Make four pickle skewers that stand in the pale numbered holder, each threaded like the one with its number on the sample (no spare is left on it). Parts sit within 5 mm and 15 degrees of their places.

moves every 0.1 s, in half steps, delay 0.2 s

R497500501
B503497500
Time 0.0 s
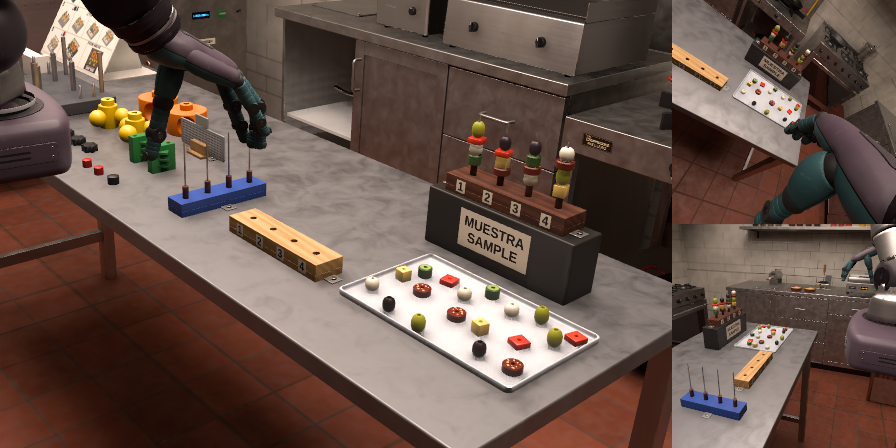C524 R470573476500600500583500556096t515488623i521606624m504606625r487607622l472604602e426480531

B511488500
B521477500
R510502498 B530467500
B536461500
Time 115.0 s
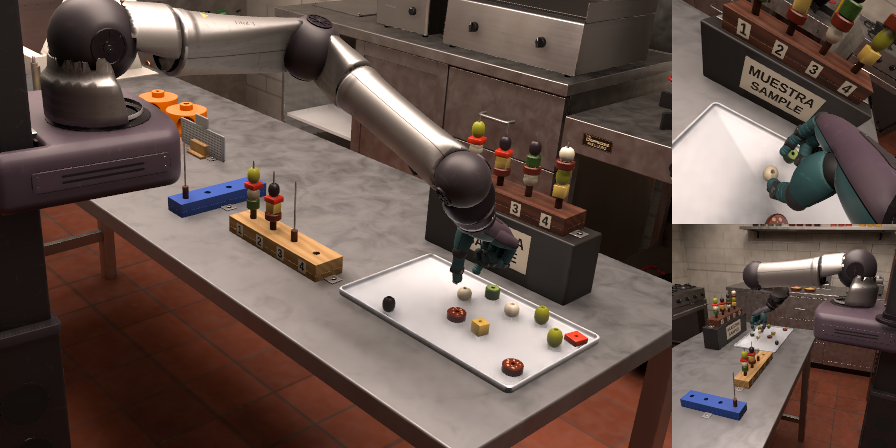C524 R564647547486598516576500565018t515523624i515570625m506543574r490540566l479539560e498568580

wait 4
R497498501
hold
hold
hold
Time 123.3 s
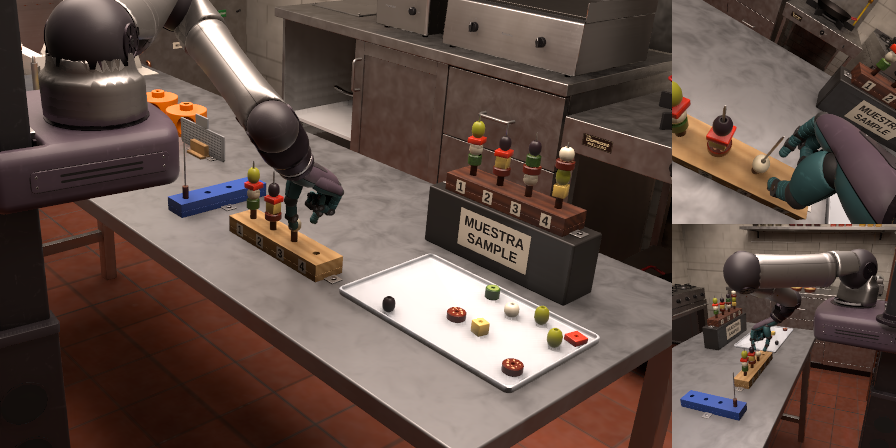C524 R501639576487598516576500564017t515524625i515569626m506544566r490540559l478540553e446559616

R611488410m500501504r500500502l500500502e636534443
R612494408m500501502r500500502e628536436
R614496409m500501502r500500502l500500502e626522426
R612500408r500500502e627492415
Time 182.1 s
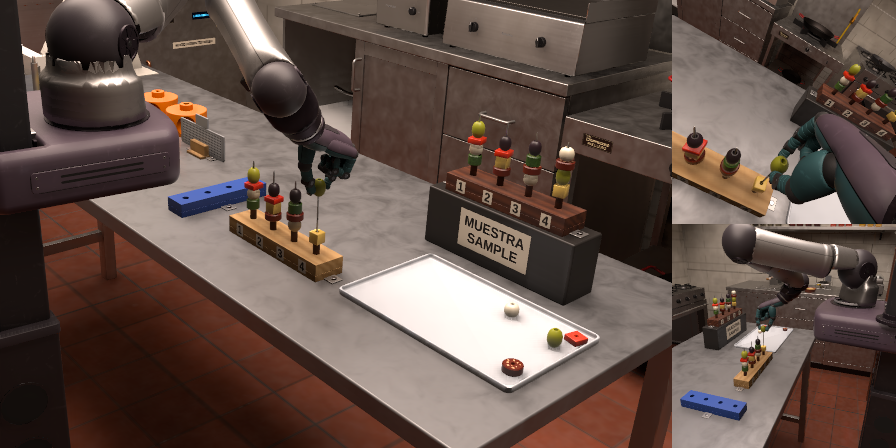C524 R504623570493598521576492564007t516532624i515564625m506545562r490543556l478542551e455543612

R499564497e519544498
R499560497e517544497
R499552497
R499538497t500508498i501491498
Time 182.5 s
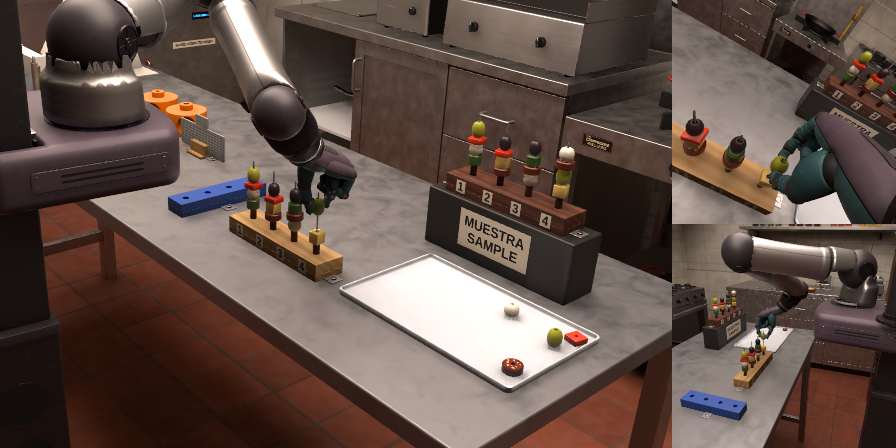C524 R504632570493598521576492564007t516532624i515564625m506545562r490543556l478542551e458549612

R500526496
hold
hold
hold
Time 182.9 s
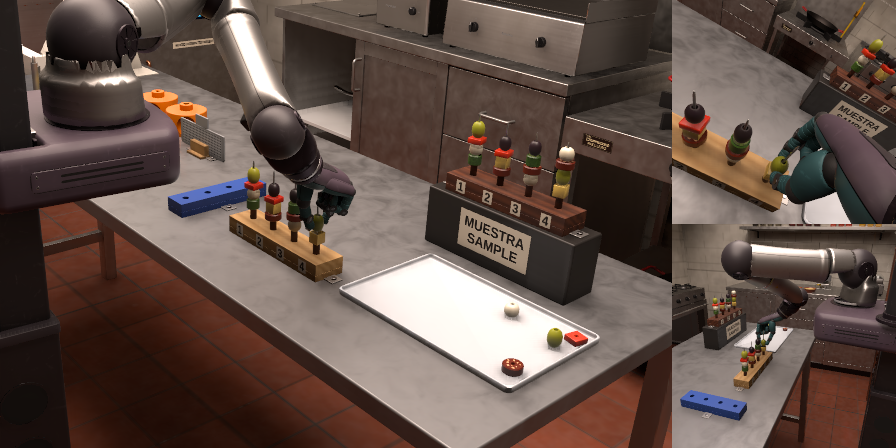C524 R504637570493598521576492564007t515532624i515563625m506545562r490543556l478542551e459553612

hold
Rt501504499i501496499
R501498498t500499500i500499500
R507494490t500498500i500502500
R516488479t500496500i500504500
R533478458t500494500i500506500m500500502r500499502l500499501
R552472438t500496500i500503500r501497503l500500503
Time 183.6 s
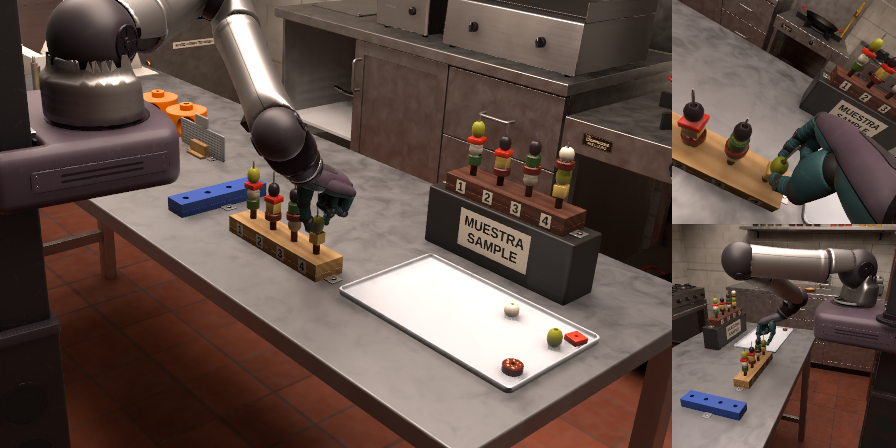C524 R504637570493598521576492564010t515530625i515565626m506545562r490543556l478542551e460553611

R573474417t500492500i500506500m500498507r500498506l500499504e607494439
R589482402m500498508r500499504l501498506e623494424
R598490391499500502500m500499508r500500503l501498504e624508412
R603498386498500504500m500500505r500500502l500500502e615522407
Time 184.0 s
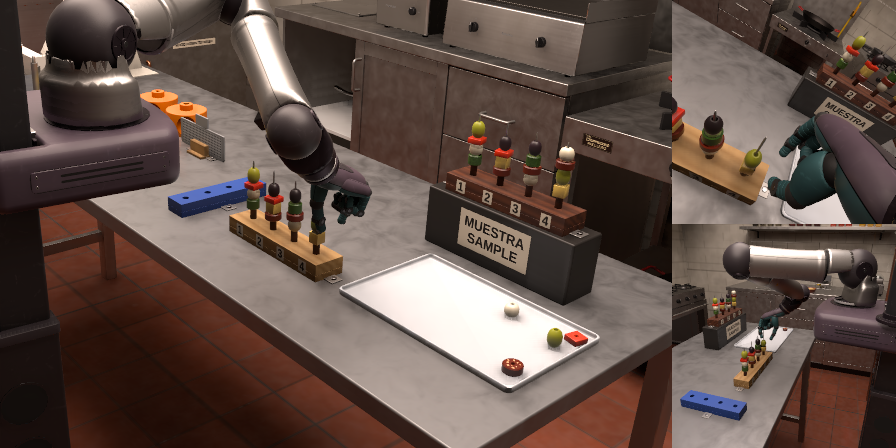C524 R513634560493598521576492564020t515523625i515571626m506544567r490540561l478541555e475553603

R603502385r500500502l500500502e606526403
R603506386497500503500r500500502e597526399
R604508387497500503500r500500502e587524397
R604510387497500503500r500500502l501499501
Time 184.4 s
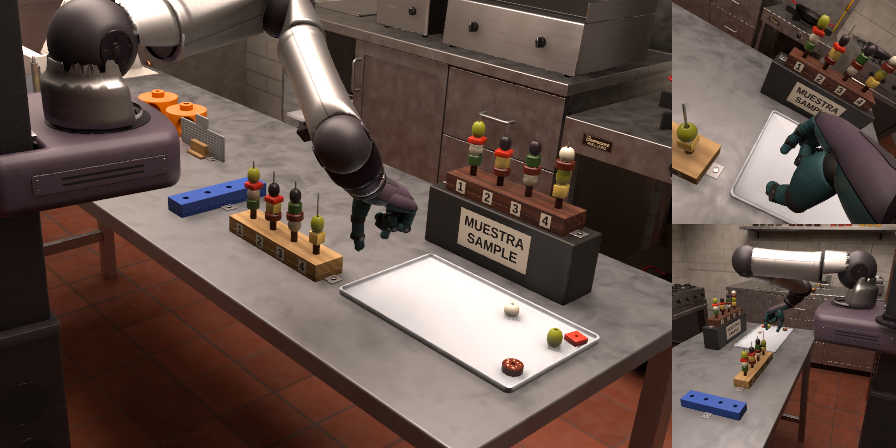C524 R530633543491598520576494564024t515520624i515574626m506543574r490540564l478540558e493556588

R604512387497500503500e569530388
R604512387497500503500e562532383
R602518388497500503500e554530382
R601524390497502503500e546532376
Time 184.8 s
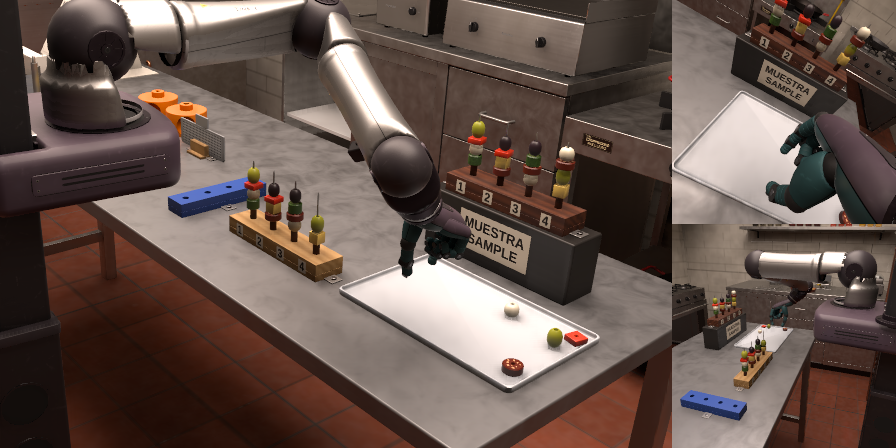C524 R547635525489598518576497565024t515520624i515574626m506543574r490540566l479539560e505560570

R598528395e538534374
R591534403497502501500
R575542418
R560542435
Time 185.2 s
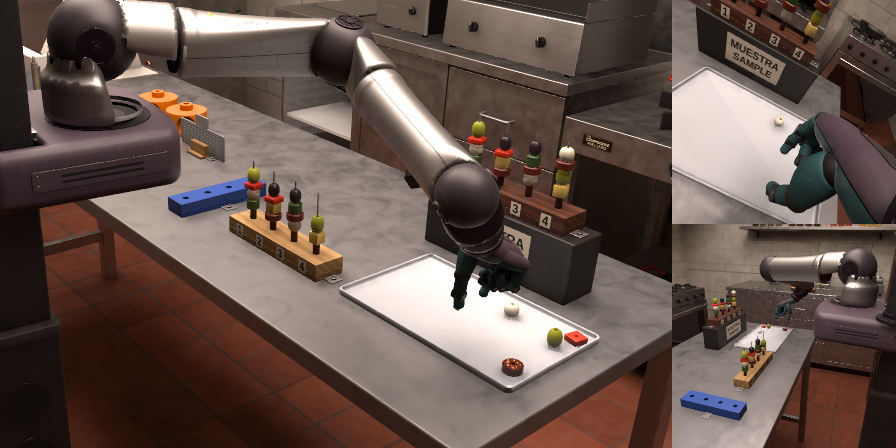C524 R563639507486598517576499565024t515520624i515574626m506543574r490540566l479539560e512566549

R539540458
R522532477499500497500
R509520491
hold
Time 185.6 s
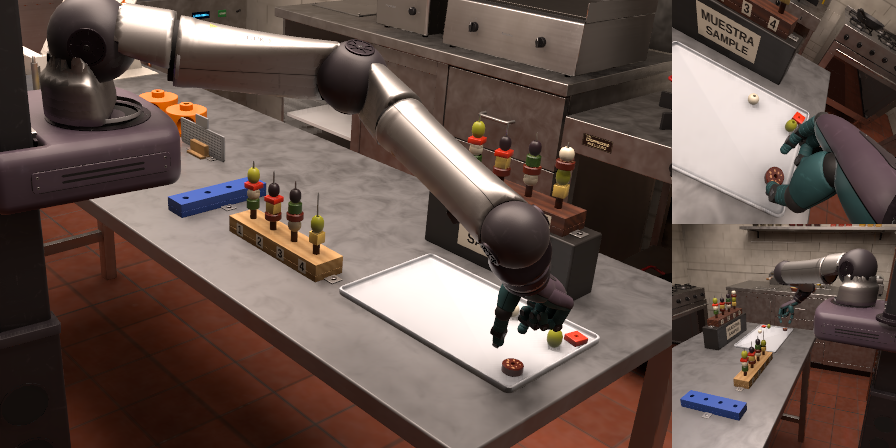C524 R572646497486598517576500564024t515520624i515574626m506543574r490540566l479539560e513570536

hold
hold
hold
hold
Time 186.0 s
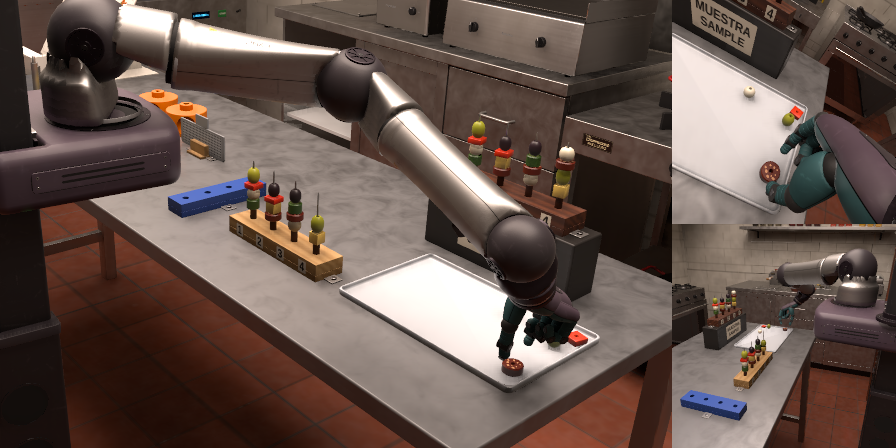C524 R573648496486598516576500564024t515520624i515574626m506543574r490540566l479539560e513570535

hold
R498496505
hold
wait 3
R496508500
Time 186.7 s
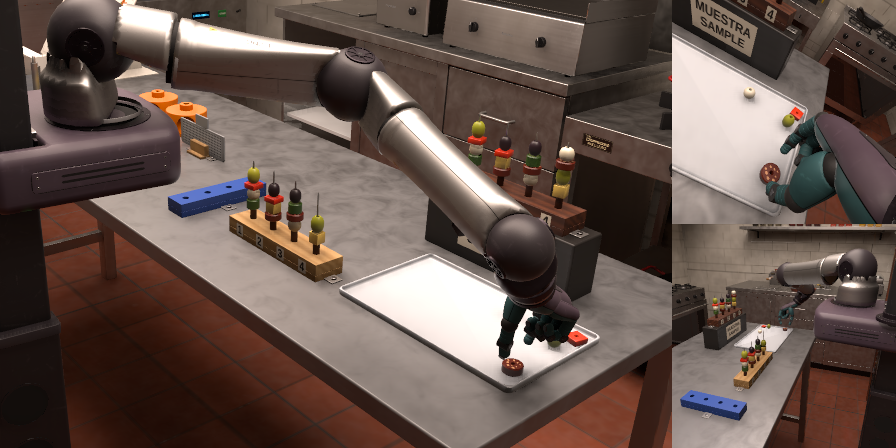C524 R573648497486598516576500564024t515520624i515574626m506543574r490540566l479539560e513570536

R496518500e499516497
R496528500e498522495
R497532501e496524494
R497532501
R497528501t500506500i499494500
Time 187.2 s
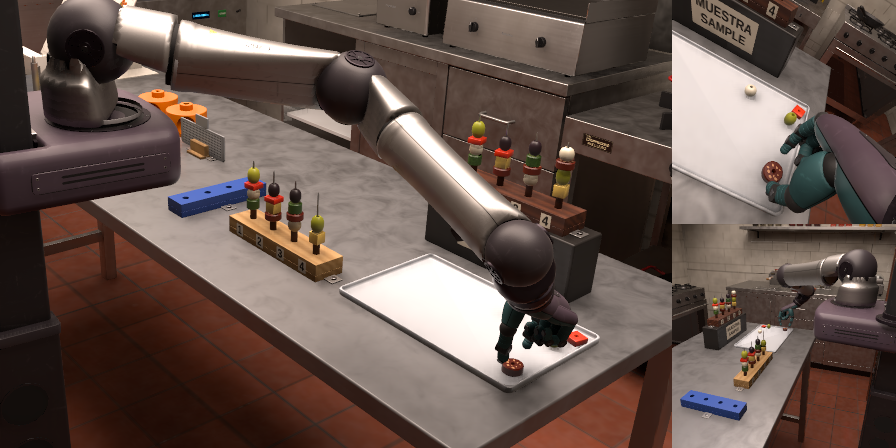C524 R573651497486598516576500564024t515520624i515574626m506543574r490540566l479539560e513573535

R497520501
R497512501i500494500
Rt500505500i500493500
Rt500504500i501493500
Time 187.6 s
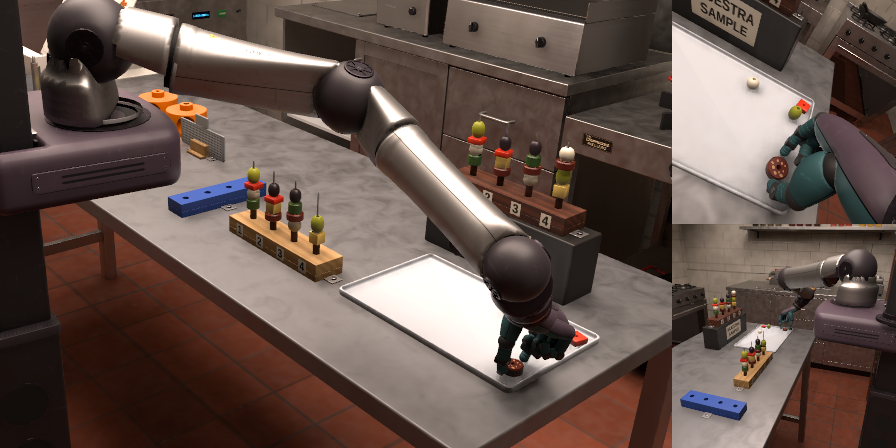C524 R573655497486598516576500564016t515525624i515569626m506543574r490540566l479539560e512575534

Rt500500499i500497500
Rt501504499i501494498r500500499l500500499
Rt501509498i501490497m500500497r500500497l500500497
Rt501510498i501491497l501500497
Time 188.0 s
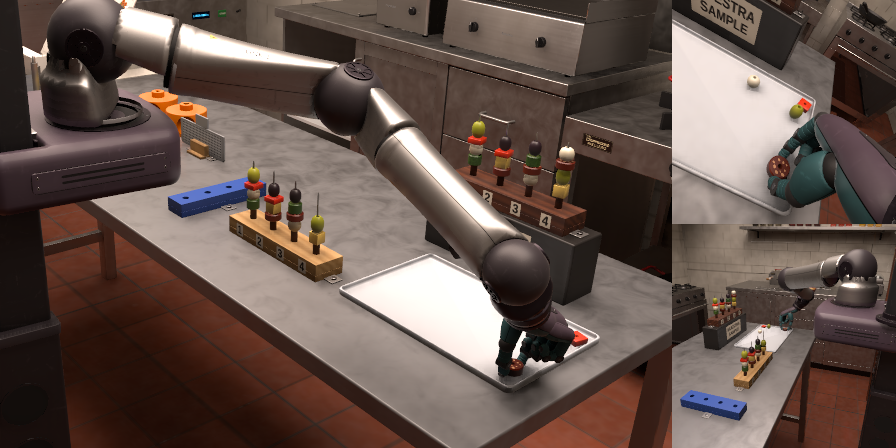C524 R573656497486598516576500564014t515525624i515566626m506543574r490540566l479539560e512575534

R497488501t500511498m500500497r500500497
R496474500m500500497r500500497l501501497
R492450507t500510498m500500497
R484430517t501509498m500500497r500500497l500500498e504464539
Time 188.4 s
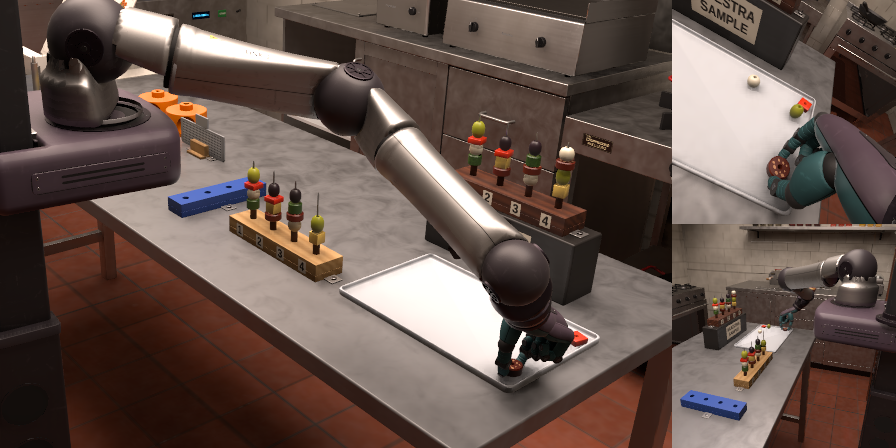C524 R573655497486598516577500564012t515526624i515564625m506543571r490540562l479539557e512574534

R463418538m500500497r500501497l500500498e498458572
R442416559
R424424580m500500497r500501498l500501498
R411434593e472454628
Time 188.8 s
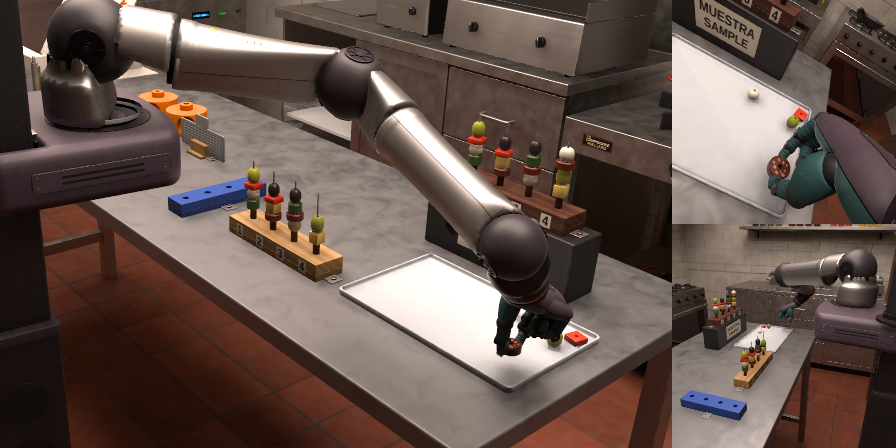C524 R570645500487598516577500564012t515527624i515565625m507544567r490540559l479540554e512568544

R401444602e460460631
R397450605m500501498r500501499l500501499e451462631
R396454606e443462625
R396462606
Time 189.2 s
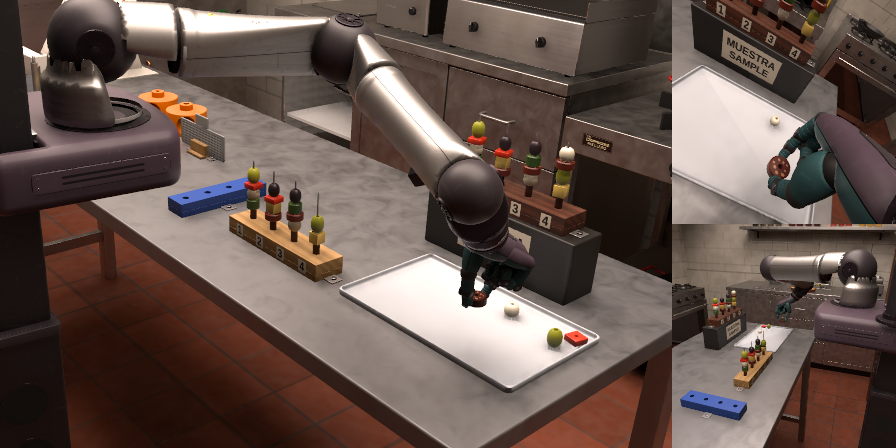C524 R557634515487598516577499564012t515527624i515565625m507544564r490541557l478541552e507560565

R395462608r499501499l500501499e424466617
R395464608e415466613
R395466608e405468612
R396466606e397462605
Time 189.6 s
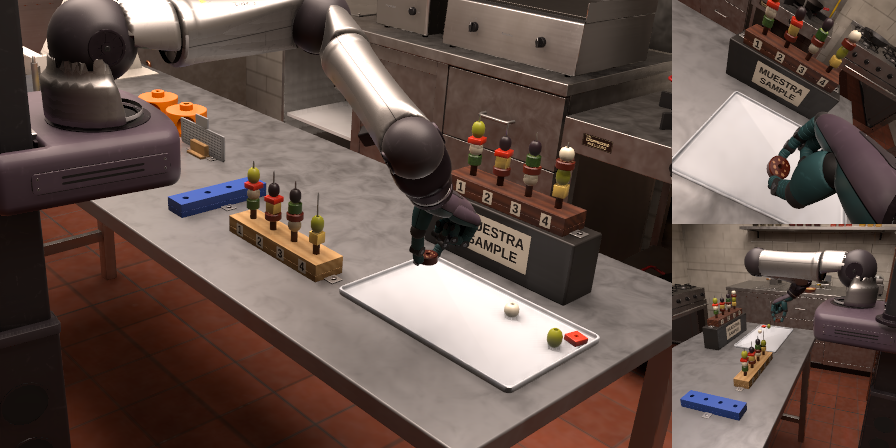C524 R541628532487598516577499564013t515527624i515565625m507545563r490542556l478542551e496555584

R394468606e385460601
R394470606e377460591
R398474603e367460584
R405476597e363460574
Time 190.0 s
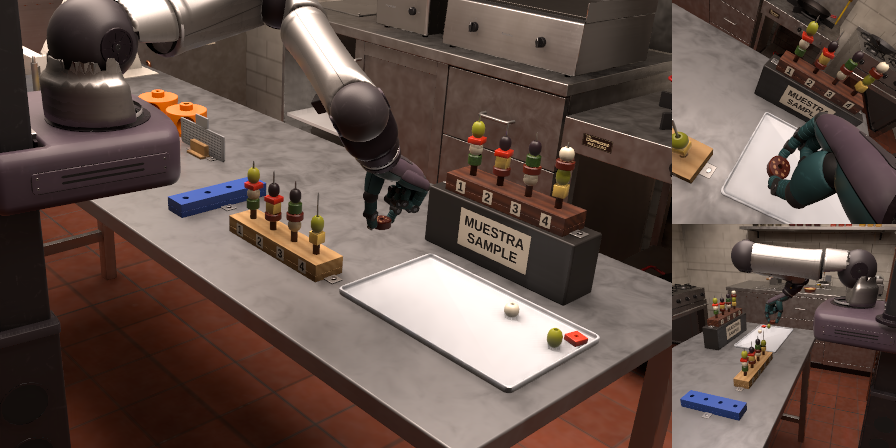C524 R524623550487598516577499564013t515527624i515565625m507545563r490542556l478542551e478549601

R415484584e373468556
R429490569e388474543
R449498549
R465500533
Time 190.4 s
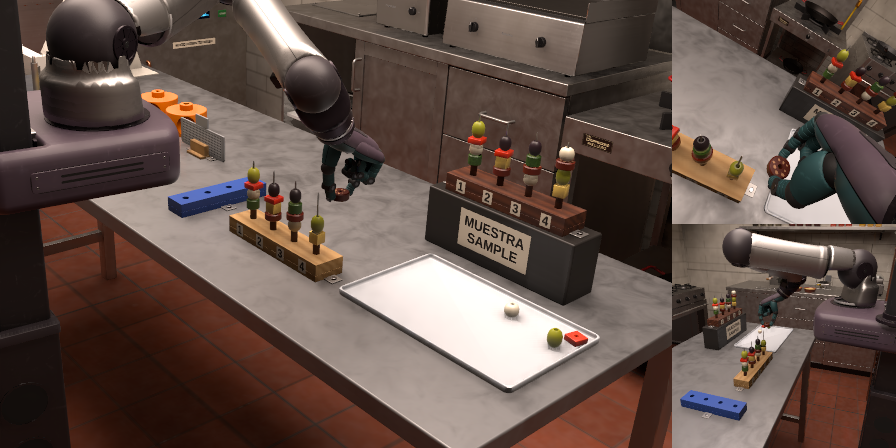C524 R510619565487598516577500564013t515527624i515565625m507545563r490542556l478542551e458543611

R481502518
R490500507
hold
hold
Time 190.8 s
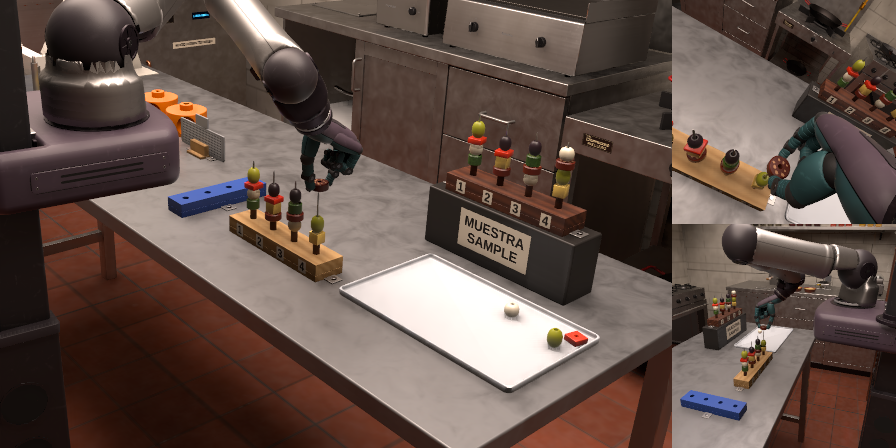C524 R504619571487598516577500564013t515527624i515565625m507545563r490542556l478542551e451542613

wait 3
R502500496
R502500495
hold
hold
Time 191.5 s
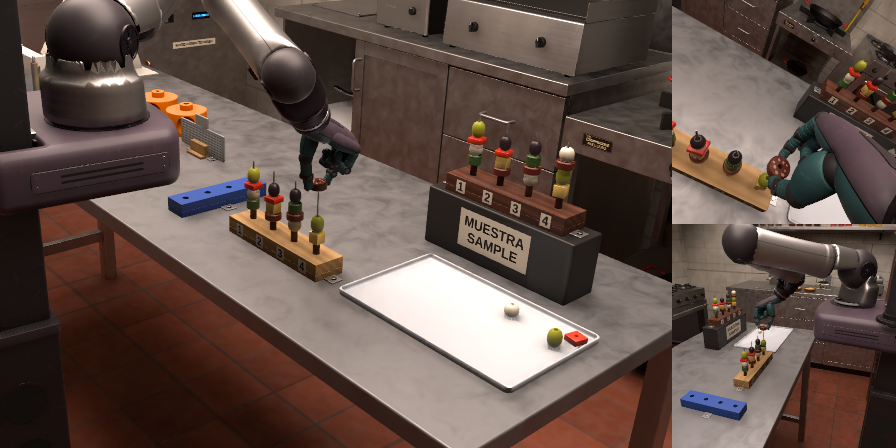C524 R504620571487598516576500564013t515527624i515565625m507545563r490542556l478542551e451542613

hold
R499502497
R501506498
R501510498
R499514497
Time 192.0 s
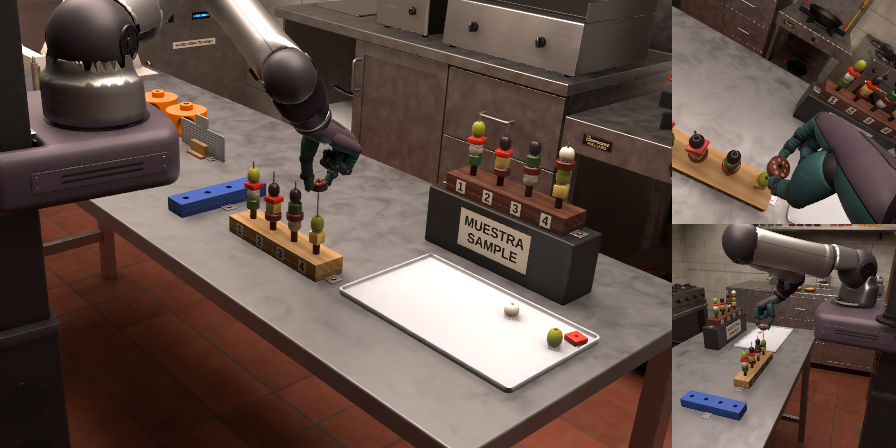C524 R504620571487598516576500564013t515527624i515565625m507545563r490542556l478542551e451542613

R499516497
R499520497
R499528497
R499538497e511528501
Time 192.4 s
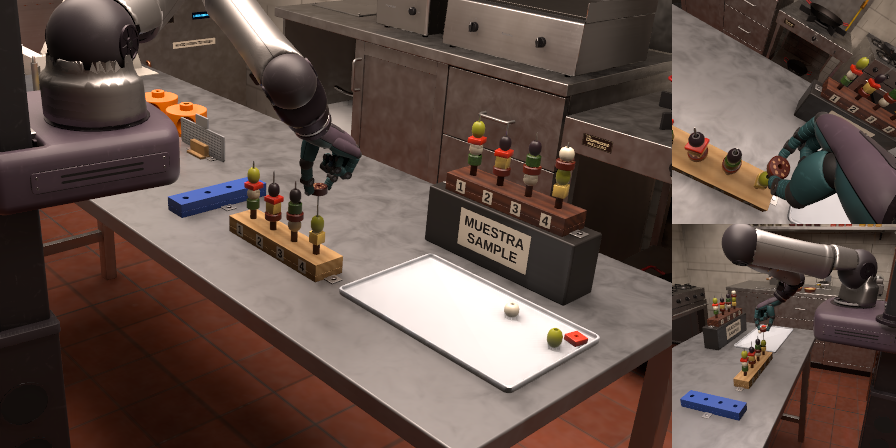C524 R504622571487598516576500564013t515527624i515565625m507545563r490542556l478542551e452543613

R499542497e511534501
R499542497
R499532497
R500522496
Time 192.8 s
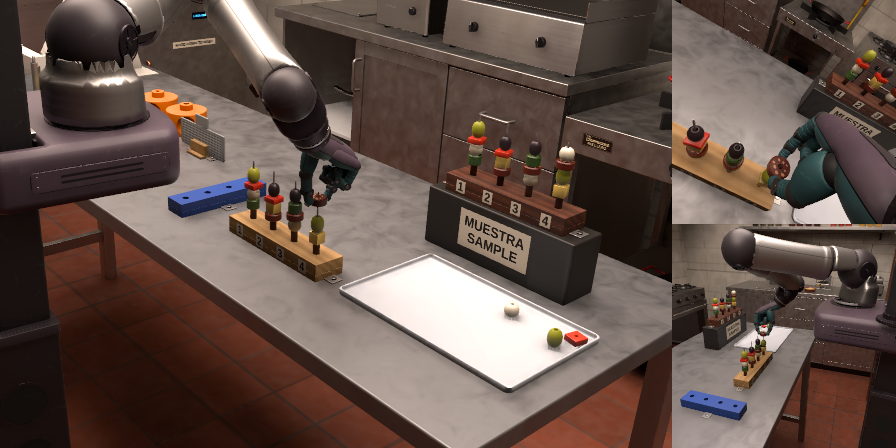C524 R504628571487598516576500565013t515527624i515565625m507545563r490542556l478542551e454548613

R499512497
R501506498
hold
hold
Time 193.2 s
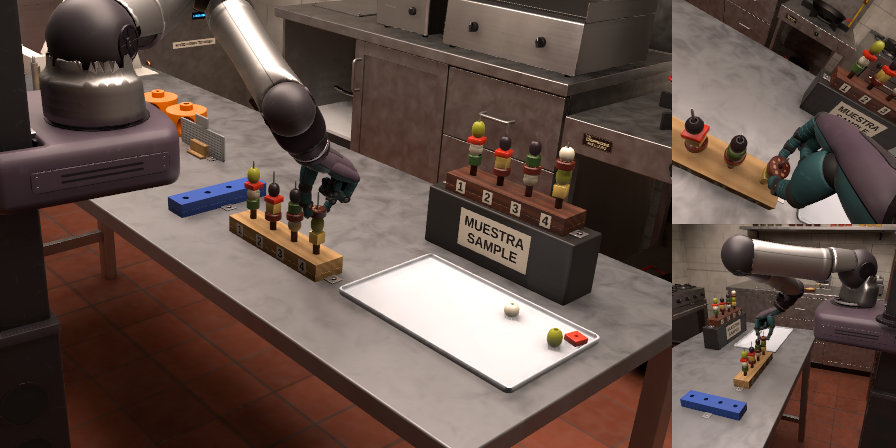C524 R504632571486598516576500564013t515527624i515565625m507545563r490542556l478542551e454549613

hold
R499500497t501505499i501496499
R500498496t499500500i500500501
R505492489t500498500i500502500
R516488479t500495500i500504500
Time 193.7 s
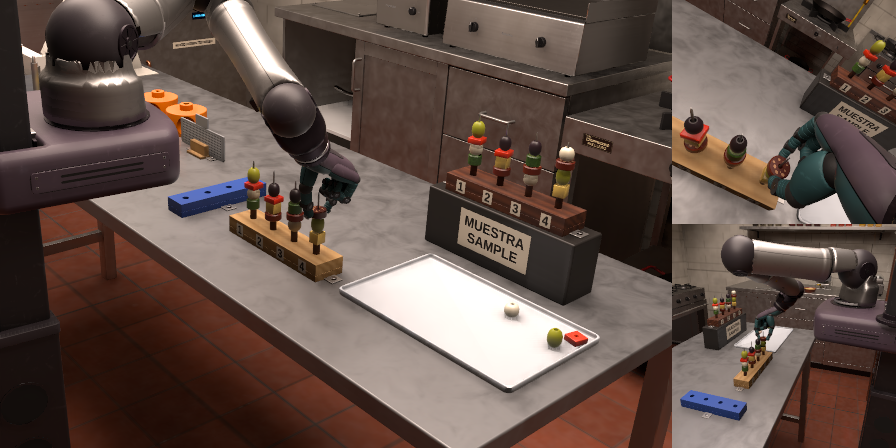C524 R504632571487598516576500564014t515526624i515566626m507545563r490542556l478542551e454549613

R534480465t500493500i500507499m500500502r500499502l500499501
R556474451t500498500i500503500m500499506r501497503l501498504
R581480443t500501500r500499506l500499503e585514464
R604490440m500500506r500499504l501498505e596524454
